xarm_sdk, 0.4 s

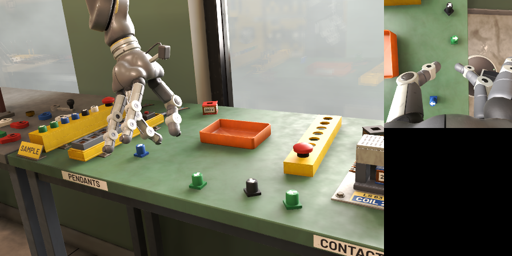R 487 -2 95, 9 -46 -88, -95 -30 5, 32, tips 0 -29 176, 30 125 157, 0 26 178, -30 124 157. Base. Camera 97 -714 371, 51 79 -32, 82 -57 -10
arm.set_servo_cartesian([487.3, -2.3, 95.2, 176.6, -27.7, -71.1])
arm.set_gripper_position(180)
arm.move_thumb(0.0, -29.2, 175.6)
arm.move_index(30.3, 124.8, 156.9)
arm.move_middle(0.0, 26.4, 177.8)
arm.move_ring(-30.3, 124.3, 157.1)
base.move(0.0, 0.0, 0.0)

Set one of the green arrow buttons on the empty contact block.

arm.set_servo_cartesian([489.0, -77.0, 91.0, 176.5, -27.2, -81.6])
arm.set_gripper_position(181)
arm.move_thumb(0.0, -29.0, 175.7)
arm.move_index(30.3, 124.0, 157.6)
arm.move_middle(0.0, 27.1, 177.7)
arm.move_ring(-30.3, 123.5, 157.5)
base.move(-0.2, 0.0, 0.0)
